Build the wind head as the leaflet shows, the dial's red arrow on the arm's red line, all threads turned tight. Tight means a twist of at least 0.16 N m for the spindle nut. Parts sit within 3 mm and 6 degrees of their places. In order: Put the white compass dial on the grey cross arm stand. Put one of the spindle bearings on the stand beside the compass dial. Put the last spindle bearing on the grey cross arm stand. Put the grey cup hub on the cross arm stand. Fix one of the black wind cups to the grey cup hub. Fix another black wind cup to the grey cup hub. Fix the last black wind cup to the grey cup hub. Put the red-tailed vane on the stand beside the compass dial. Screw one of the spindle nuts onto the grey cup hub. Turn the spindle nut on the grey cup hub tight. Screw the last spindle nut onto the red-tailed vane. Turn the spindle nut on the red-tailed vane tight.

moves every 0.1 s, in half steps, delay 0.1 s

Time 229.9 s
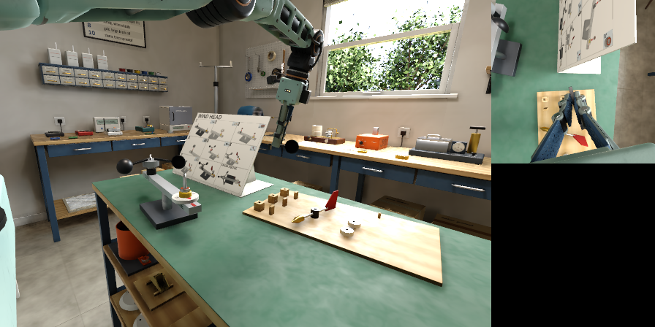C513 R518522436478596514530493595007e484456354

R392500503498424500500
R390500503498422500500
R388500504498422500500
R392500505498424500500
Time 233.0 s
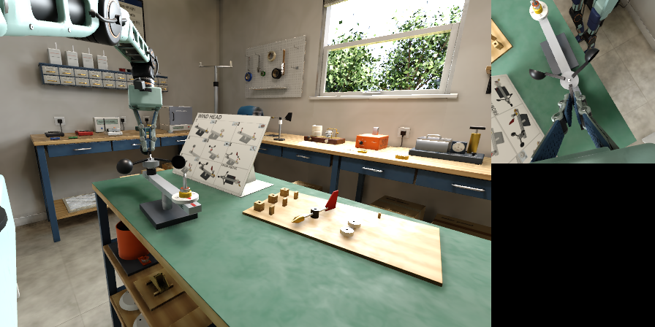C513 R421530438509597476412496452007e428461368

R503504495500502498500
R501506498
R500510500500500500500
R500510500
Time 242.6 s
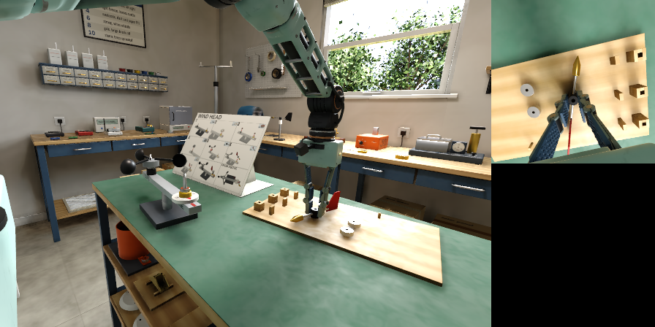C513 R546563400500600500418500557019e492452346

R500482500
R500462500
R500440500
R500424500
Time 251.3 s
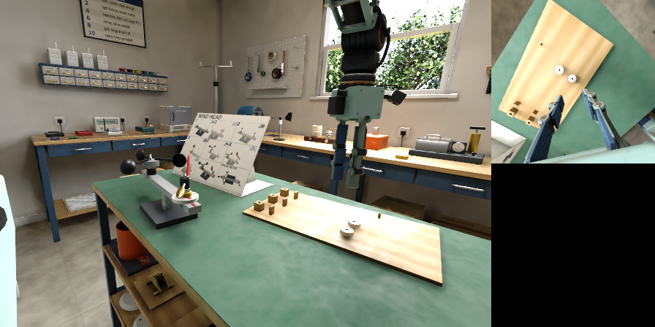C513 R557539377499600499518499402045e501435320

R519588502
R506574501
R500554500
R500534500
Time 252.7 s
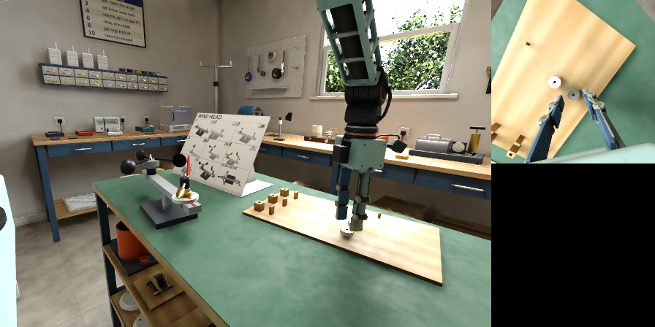C513 R559560377500600500518500402046e506445323

R500524500
R500512500
R500504500
hold
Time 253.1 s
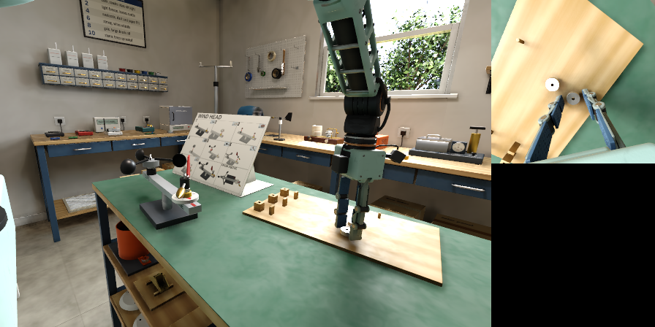C513 R559564377500600500518500402046e508448324

R500500500500500500472
hold
hold
hold
hold
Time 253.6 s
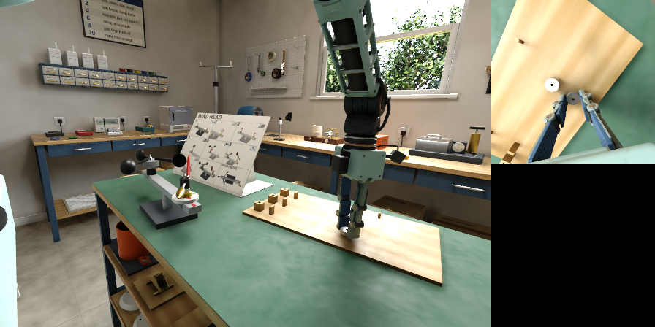C513 R560564377500600500518500402029e508448324

hold
hold
hold
R500482500
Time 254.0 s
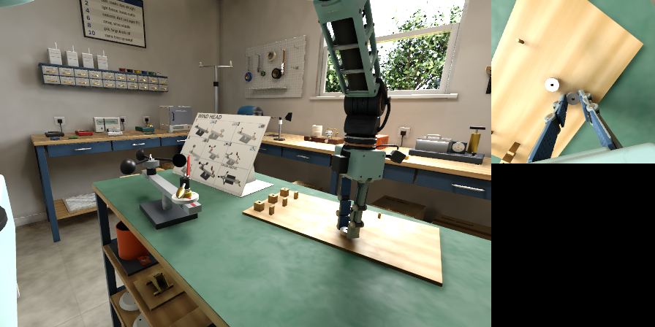C513 R560564377500600500518500402028e508448324

R500460500
R500436500e483466496
R500420500
R499404502
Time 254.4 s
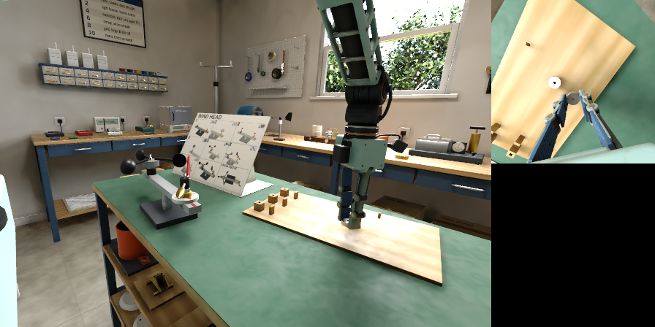C513 R560557377500600500518500402028e506444323

R493396504
R478398509
R460404515
R436422525498490500500
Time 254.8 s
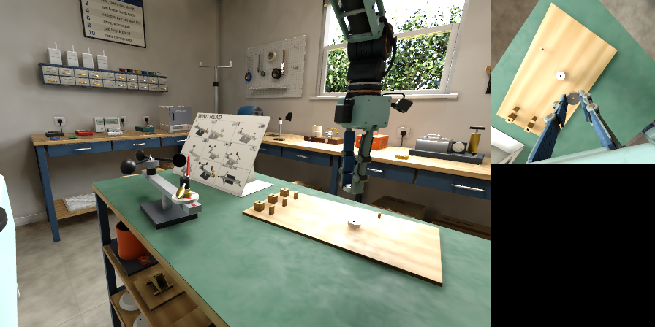C513 R556532379500600501518501402028e498430319

R419440531498480500500
R408466536498474500500
R402484537500472502500
R398496540500472502500
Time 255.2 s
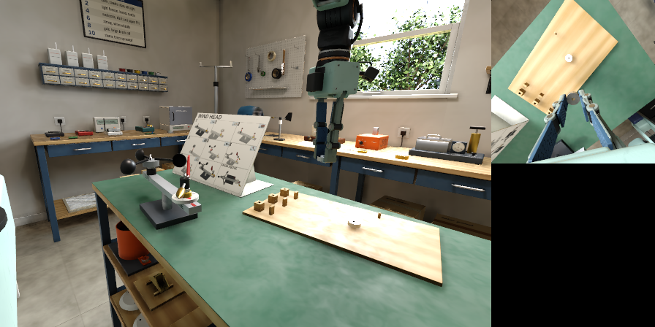C513 R538521385501600500532500405028e488421319

R395498541500474502500
R396500539500474502500
R396500539500472502500
R400498538500474500500
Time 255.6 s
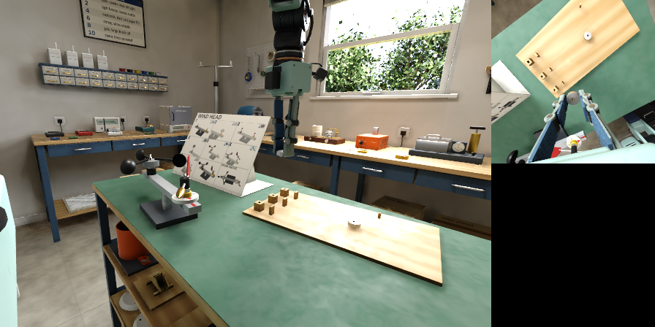C513 R518521393500600500549500413028e482418321

R397500541500474500500
R395500541500472500500
R398500538500472502500
R396500539500472502500
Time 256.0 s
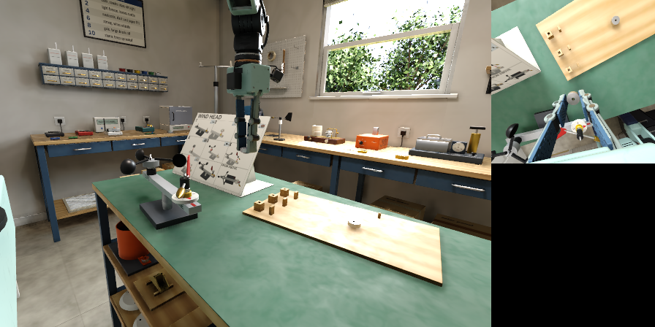C513 R496521401501600500565499424028e475416324

R398500538500474502500
R397500541500474502500
R398500540500474500500
R396500539500472500500e463510535
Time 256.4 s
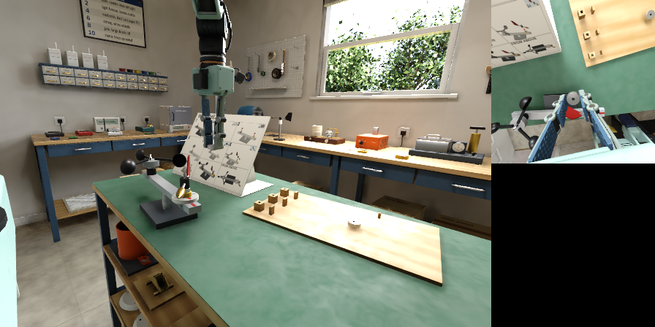C513 R474521410500600500579500439028e469416330

R396500539500472500500
R398500540500474502500
R398500540500474502500
R398500538502474500500
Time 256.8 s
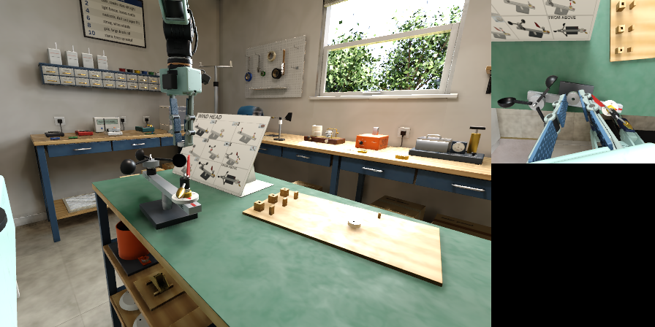C513 R449521419500600499591500458028e460421340

R400502538502474500500
R417512532502480501500
R436524525500486502500
R466528512500492500500
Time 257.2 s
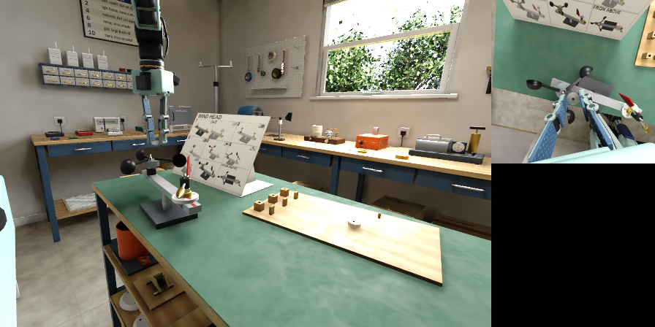C513 R431522426500600500596500473028e454425346

R487524505
R498516500
R500508500
hold
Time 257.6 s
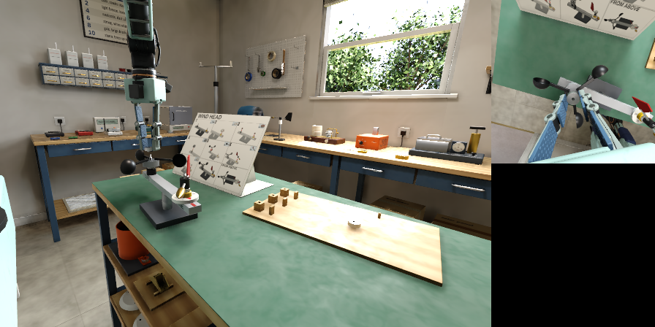C513 R426527428500600500597500477028e452428350

hold
hold
R500502500
R500506502
R499510502
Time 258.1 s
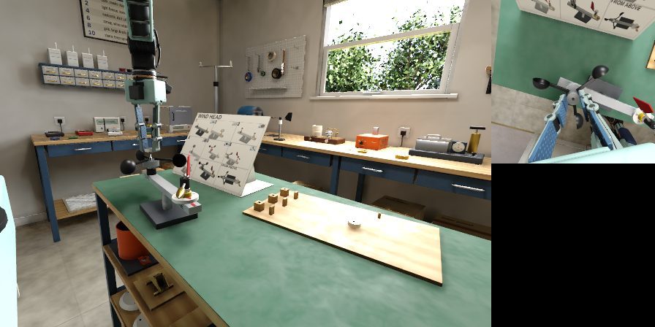C513 R426528428500600500597500477028e452429350

R498510500
R500510500
R500510500
R500510500
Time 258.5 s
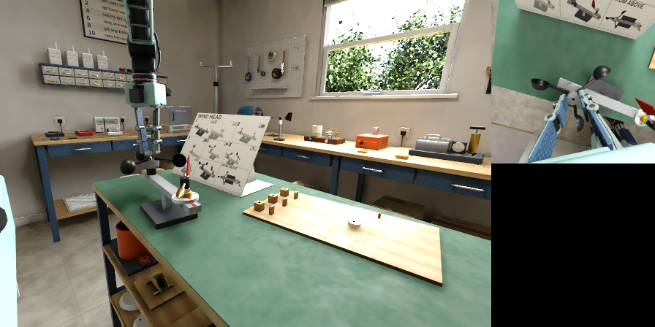C513 R426530428500600500597500477028e452429351

R498510500
R500500500
hold
hold
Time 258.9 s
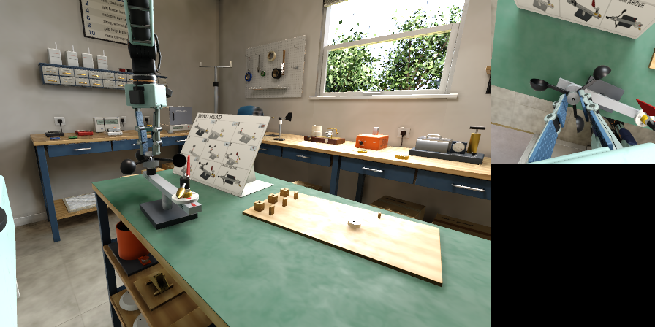C513 R426530428500600500597500477028e452430351

hold
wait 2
R498500500500546500500
R498500500500594500500
R498500500500612500500
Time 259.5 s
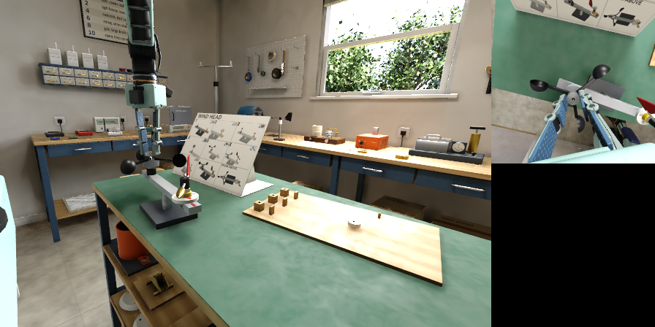C513 R426530428500600500589500455028e450429351

R499500502500610500500
R499500502500614498500
R499500502501614498500
R499500502501610498500
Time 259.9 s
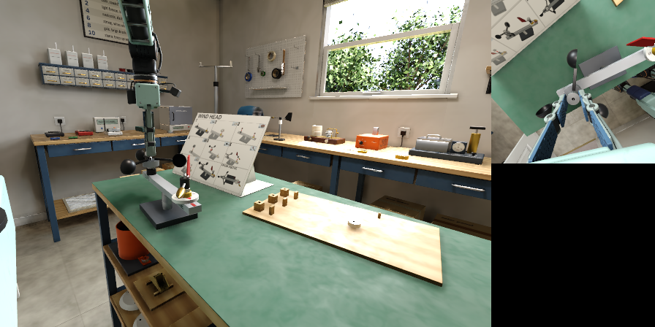C513 R426530428500600500535500407028e446427350

R499500502500612498500
R499500502500612500500
R499500502502612500500
R499500504501610498500
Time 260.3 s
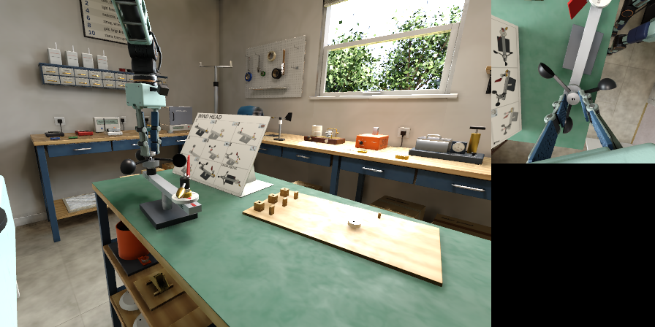C513 R426531428500600500446499416028e438425349

R499500504501614498500
R499500504501612498500
R499500504501610498500
R499500504501610498500
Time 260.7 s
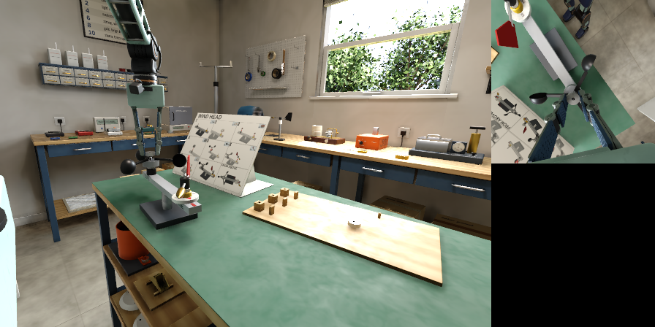C513 R426531428499600499403499474028e434425349

R501500506501612498500
R501500506501614496500e460504497
R501500506501612496500
R501500504501612496500
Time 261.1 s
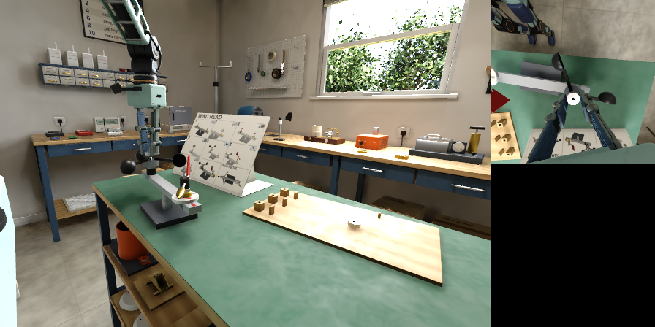C513 R426531428499600500416499554028e428425348

R501500504501612498500
R503500503500612498500
R503500503500614498500
R503500503500610498500
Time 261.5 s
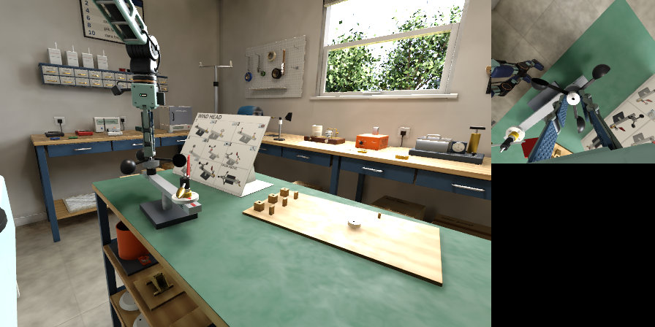C513 R426531428499600500495500600028e420427348

R503500503500610498500
R503498503500612498500
R503498503500604498510
R502498501500566498500
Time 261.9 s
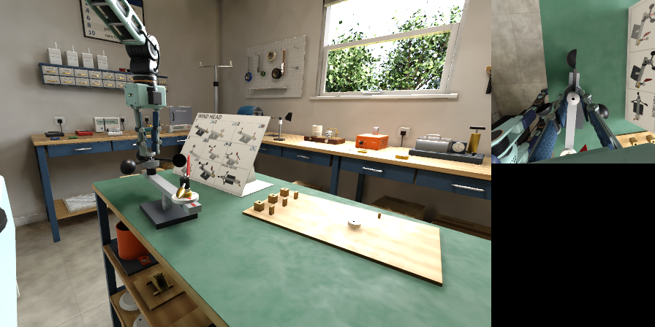C513 R426531428499600500570501572029e414429348

R502500500500524498500
hold
R500502500
R500500500500500500500
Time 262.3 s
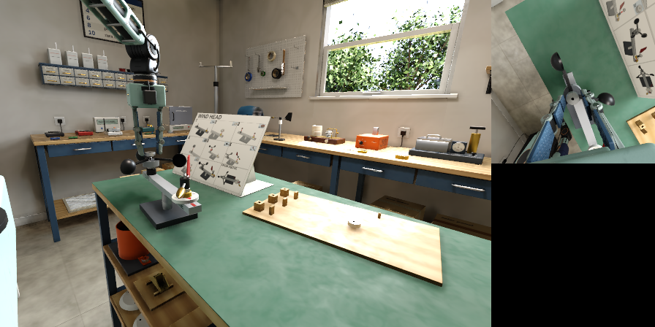C513 R426531428500600500582500557038e413429348

R500500500
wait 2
R500500500500454500500e504498501
R500500500500406500500
R500500500500390500500
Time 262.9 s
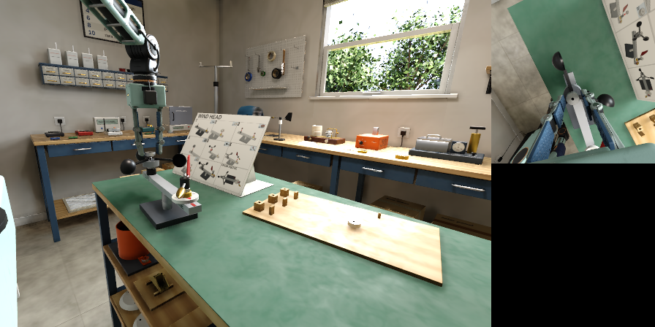C513 R426531428500600500567500574038e414428348

R502500500498388500500
R500500500498388500500
R500500500500390502500
R500500500500388502500
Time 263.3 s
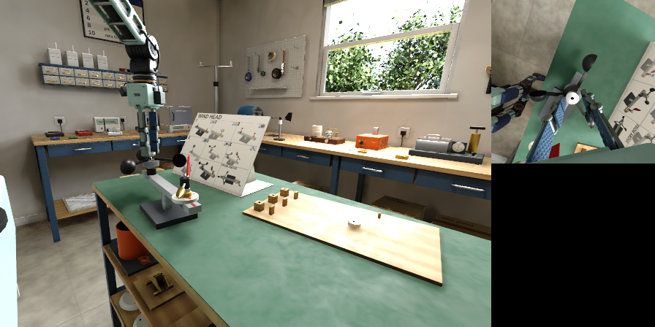C513 R426531428500600500490500599038e421426348

R500500500498388500500
R500500500498388500500
R500500500498390500500
R500500500500390502500
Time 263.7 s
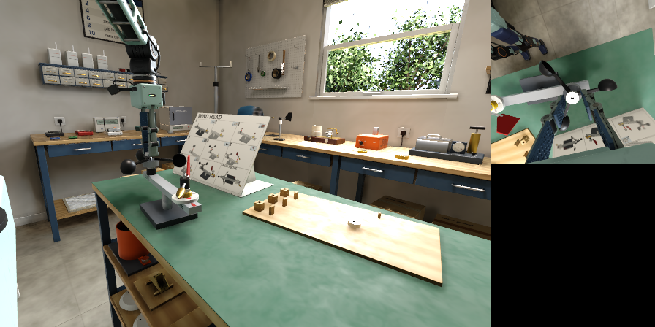C513 R426531428500600500419500558038e428425349

R500500500500390502500
R500500500498390500500e521500503
R500500500498388500500
R498502500498386500500
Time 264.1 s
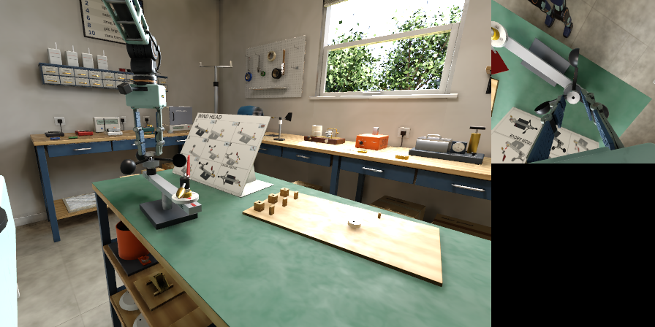C513 R426531428500600500400500491038e432425349

R500502500500390502500
R500500500500390502500
R500500500500388500500
R500500500500388500500
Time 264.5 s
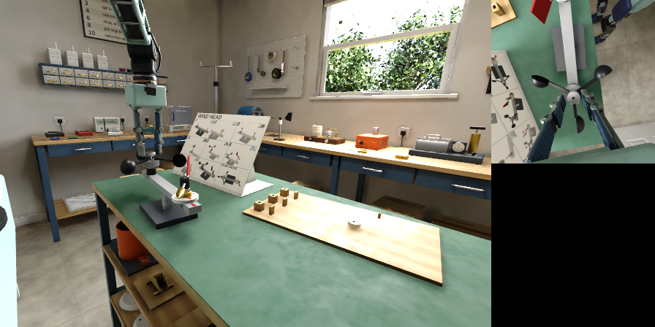C513 R426531428500600500441500419038e438425349

R500500500498388500500
R500500500499390502500
R500500500500388502500
R500500500500390500500
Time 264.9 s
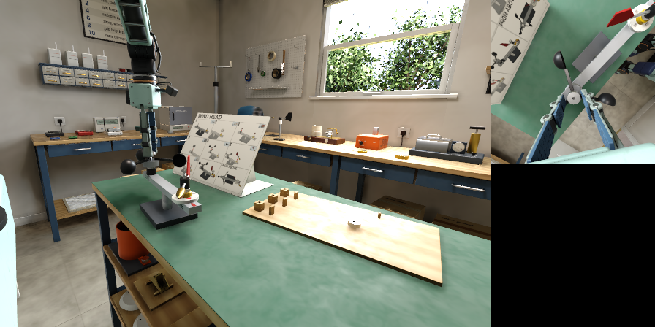C513 R426531428500600500521500402038e445427350

R500500498500388500500
R500500500500390502500e521508503
R500500500499394502500
R498500500500432500500
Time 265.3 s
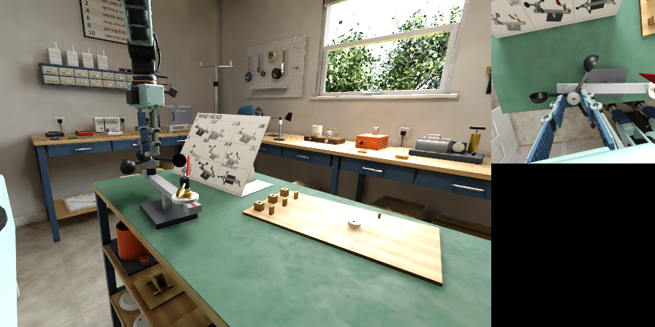C513 R426531428500600500586500449038e451429351

hold
R500500500500498500500
R500500500500502500479
hold
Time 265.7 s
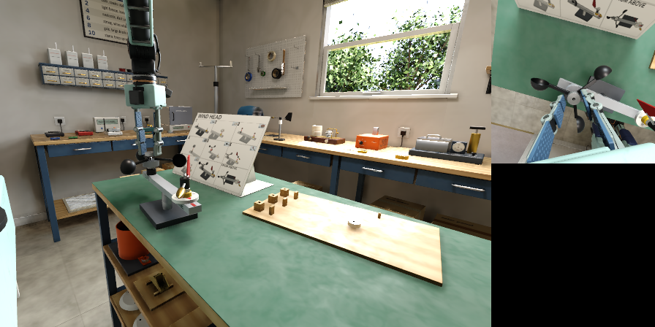C513 R426531428500600500597500477038e452430351

R500500500500500500500
hold
hold
hold
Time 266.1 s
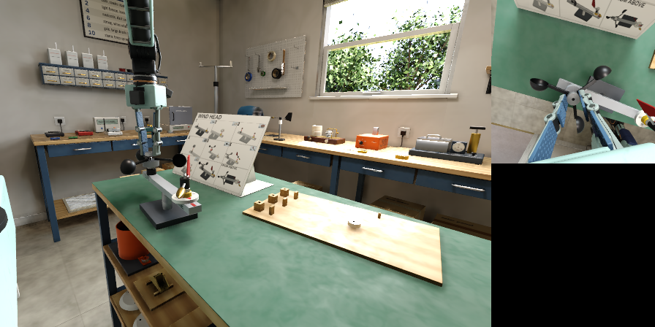C513 R426531428500600500597500477028e452430351

hold
hold
R498500500500546500500
R498500500500594500500
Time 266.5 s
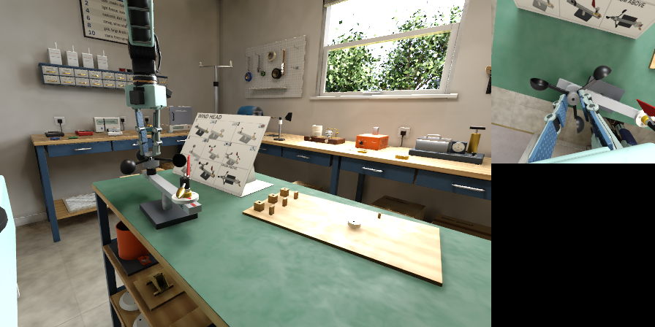C513 R426531428500600500593500464028e451429351

R498500500500610500500
R498500500500610500500
R498500500501610498500
R496500501501612498500
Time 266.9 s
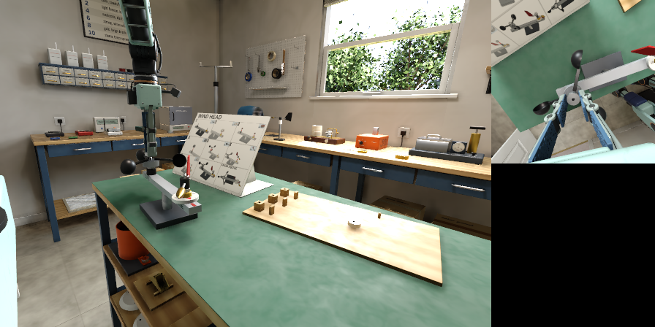C513 R426531428500600500536500407028e445427350

R497500503500612500500
R497500503500614500500
R497500503502610500500
R497498503502610500500
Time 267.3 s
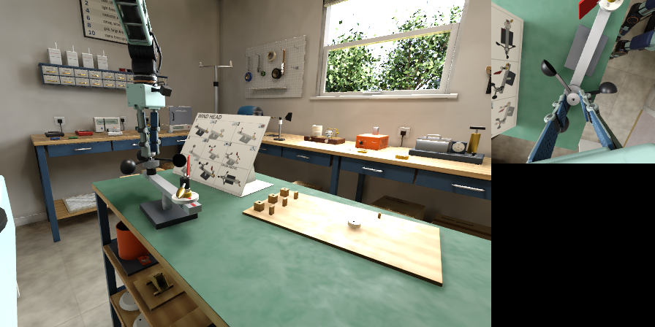C513 R426531428500600500464500407028e441426350

R497498505501612498500
R497498505501612498500
R499498504501614498500
R499498506501612498500
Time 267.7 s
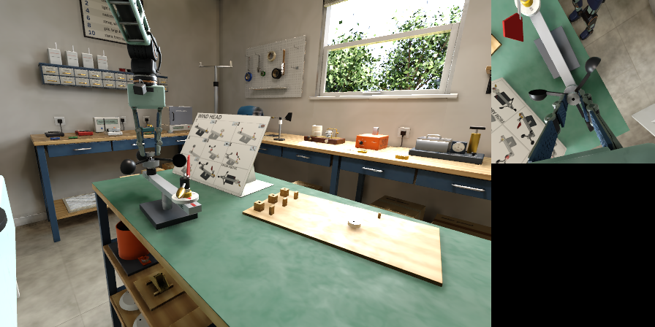C513 R426531428500600499407499464028e435426349

R499498506503612497500
R499498506503614497500
R501498506501614498500
R501498506501614498500
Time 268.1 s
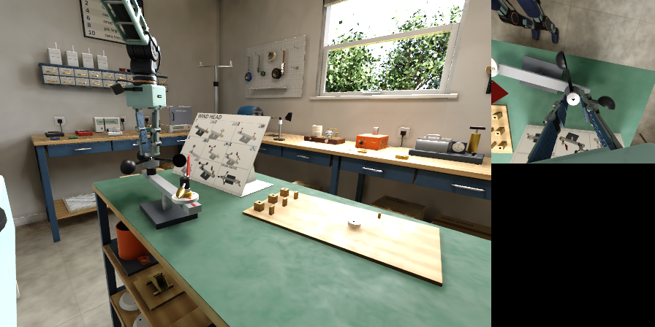C513 R426531428499600499416500554028e428426349

R501498506501612498500e460504497
R503498505501612498500
R503498505501612496500
R503498503501612496500
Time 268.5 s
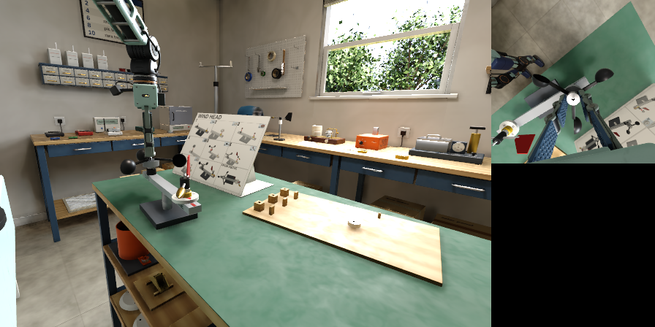C513 R425531428499600500474500597028e422426348

R503498503501610498500
R503498503501614498500
R503498503501614498500
R502498501501606498510
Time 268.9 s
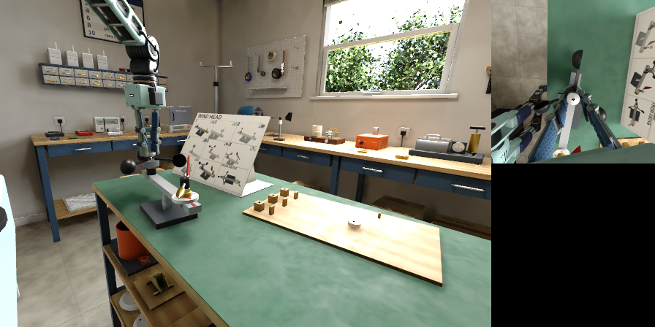C513 R425531428499600499554501584028e416428348

R502498501501566498500
R502498501
hold
R502500500500500500500
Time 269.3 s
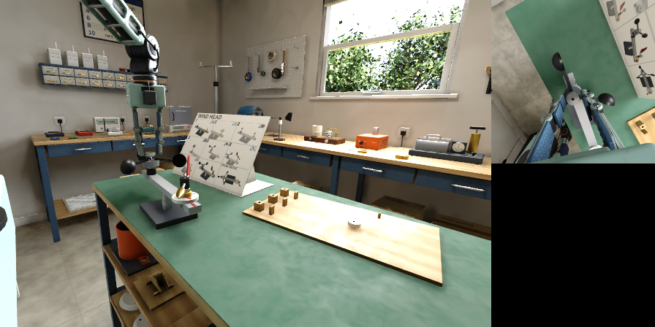C513 R426531429500600500582500557038e412429348

hold
hold
hold
R500502500500454500500
R500502500500406500500
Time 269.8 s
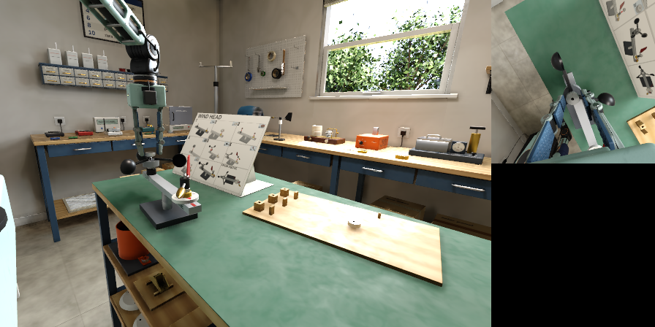C513 R426531428500600500580500559038e413429348

R500500500500388500500
R500500500498390500500
R500500500498388500500
R500500500499388502500
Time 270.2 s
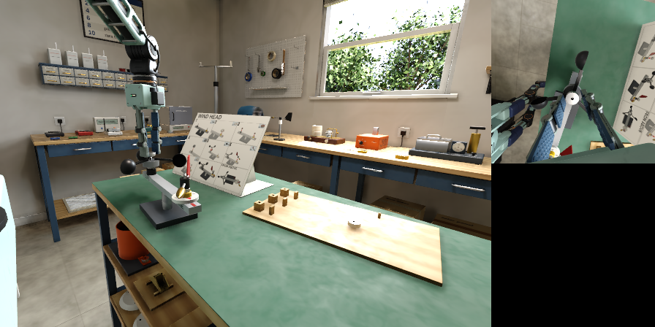C513 R426531428500600500522500598038e418427348

R500500500500388502500e524494498
R500500500500390502500
R498500499498388500500
R500498500500386500500
